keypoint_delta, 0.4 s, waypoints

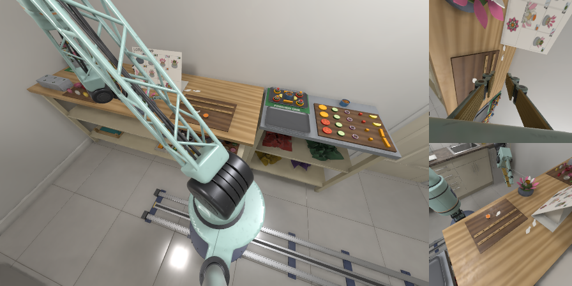R -329 550 792, 56 49 67, 6 -83 55, 34. Base. Camera 745, 0 81 58, 100 0 0

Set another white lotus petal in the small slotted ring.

R561541535554494419533532453 B500500500
